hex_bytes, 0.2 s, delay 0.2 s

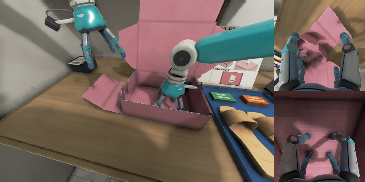R 132 306 264, 0 100 0, -84 0 -54, 67, tips 0 -39 123, 39 0 123, 0 41 123, -40 0 123. L -114 117 315, 17 98 -4, -96 18 23, 126, tips 0 73 123, 73 0 123, 0 -72 123, -73 0 123. Base. Head 12 41. Camera 321, 0 66 75, 100 0 0

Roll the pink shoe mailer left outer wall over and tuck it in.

8008008008008008006C180080080080D80080680080080080080080080EA538687F47F8A690DF8008008007E580080A80081A80A82780080A800800800800800
